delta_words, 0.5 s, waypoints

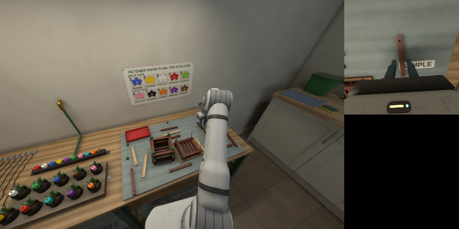R 259 663 720, 0 100 0, 93 0 36, 29. Camera 726, 0 62 79, 100 0 0

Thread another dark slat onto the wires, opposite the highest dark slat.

R down 37 open 1
